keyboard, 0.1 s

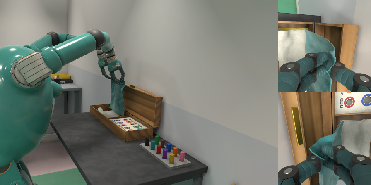R -100 251 1562, 36 91 21, -80 42 -43, 0, tips 0 -3 146, 12 3 147, -12 4 147. L -181 246 1721, 37 91 20, 80 -42 43, 0, tips 0 7 146, 12 -2 147, -12 -2 147. Base. Camera 508, 1 19 98, 100 -6 0

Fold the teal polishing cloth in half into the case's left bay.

R> f3 L> a1 f3 s1
